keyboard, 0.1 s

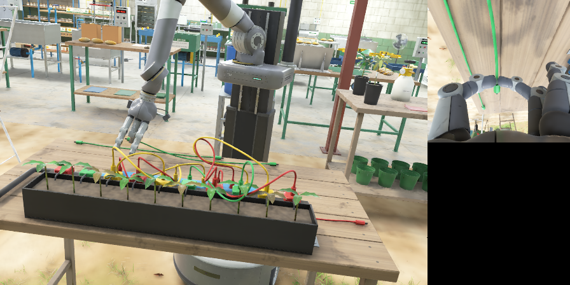R -263 506 1331, -24 97 -5, -15 -9 -98, 1, tips 0 -17 157, 30 103 172, 0 8 159, -30 102 174. Base. Camera 572, 3 34 94, 100 -9 0

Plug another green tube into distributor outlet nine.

> r5 s1 i1 e4 x1 thumb 0 1 -1 middle 0 -1 -1 ring 0 -4 1
